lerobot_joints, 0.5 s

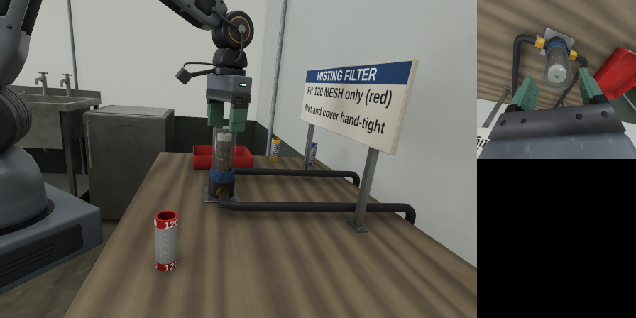R joints 34 12 105 0 64 166, 406 -231 176, 0 1 -100, 35 94 1, 70. Torso joints 467. Base. Camera -89 -548 264, 84 47 -28, 51 -86 8
{"j1.pos": 33.9, "j2.pos": 11.6, "j3.pos": 104.6, "j4.pos": 0.4, "j5.pos": 64.0, "j6.pos": 166.2, "grip.pos": 74, "t1.pos": 466.7, "forward.pos": 0.0, "left.pos": 0.0, "turn_left.pos": 0.0}

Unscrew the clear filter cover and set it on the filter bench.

{"j1.pos": 33.7, "j2.pos": 14.9, "j3.pos": 108.5, "j4.pos": 0.4, "j5.pos": 56.8, "j6.pos": 165.9, "grip.pos": 45, "t1.pos": 466.7, "forward.pos": 0.2, "left.pos": 0.0, "turn_left.pos": 0.0}
